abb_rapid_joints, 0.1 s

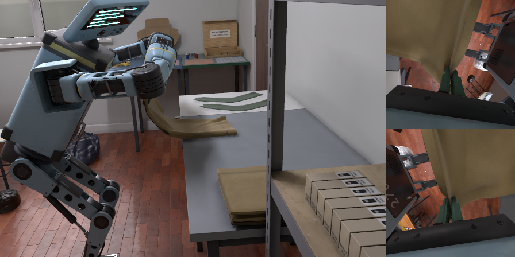R joints 127 28 -81 115 120 -99 1, 350 -82 167, -37 0 -93, 93 0 -37, 6. L joints 130 32 -84 115 122 -97 -3, 354 98 168, -37 -1 -93, -93 1 37, 5. Torso joints 329. Base. Camera 448 -1601 570, 5 94 -34, 100 -8 -5
T_ROB_R: MoveAbsJ [127.0,28.3,-80.8,114.7,120.3,-98.8,0.7], vmax, fine, tool0;
T_ROB_R: g_MoveTo 6.5;
T_ROB_L: MoveAbsJ [130.2,31.6,-84.4,115.3,122.2,-96.9,-3.4], vmax, fine, tool0;
T_ROB_L: g_MoveTo 5.3;
Set_torso [328.6];
Set_base [0.0,0.0,0.0];

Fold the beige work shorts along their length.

T_ROB_R: MoveAbsJ [127.0,27.3,-80.6,111.1,120.2,-100.7,-2.0], vmax, fine, tool0;
T_ROB_R: g_MoveTo 6.0;
T_ROB_L: MoveAbsJ [130.2,31.5,-84.3,112.5,122.3,-98.6,-5.1], vmax, fine, tool0;
T_ROB_L: g_MoveTo 0.0;
Set_base [-0.1,0.0,0.0];
